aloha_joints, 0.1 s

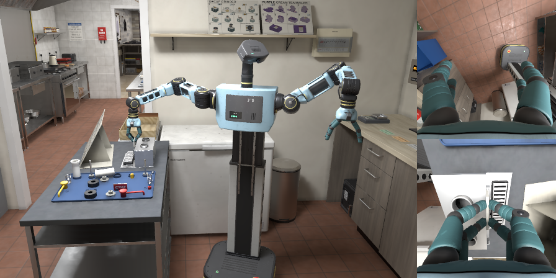R joints 80 138 -99 95 97 -74 25, 82 -665 168, 1 0 -100, 36 -93 0, 0, tips 19 -5 130, 19 9 131, -19 8 130, -19 -6 130. L joints 20 129 -21 106 -54 84 -90, 344 478 368, 0 0 -100, 0 -100 0, 112, tips 19 66 131, 19 -66 131, -19 -66 131, -19 66 131. Torso joints 832. Base. Camera 1867 301 820, -91 -26 -31, -27 96 1
[0.342, 2.245, -0.358, 1.845, -0.945, 1.467, -1.570, 1.00, 0.019, 0.066, 0.131, 0.019, -0.066, 0.131, -0.019, -0.066, 0.131, -0.019, 0.066, 0.131, 1.394, 2.403, -1.721, 1.662, 1.685, -1.286, 0.433, 0.00, 0.019, -0.005, 0.130, 0.019, 0.009, 0.131, -0.019, 0.008, 0.130, -0.019, -0.006, 0.130, 0.832, 0.000, 0.000, 0.000]

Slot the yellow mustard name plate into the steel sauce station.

[0.342, 2.245, -0.358, 1.845, -0.945, 1.467, -1.570, 1.00, 0.019, 0.066, 0.131, 0.019, -0.066, 0.131, -0.019, -0.066, 0.131, -0.019, 0.066, 0.131, 1.399, 2.397, -1.736, 1.649, 1.683, -1.275, 0.425, 0.00, 0.019, 0.021, 0.113, 0.019, -0.032, 0.098, -0.019, -0.031, 0.098, -0.019, 0.031, 0.099, 0.832, 0.000, 0.000, 0.000]
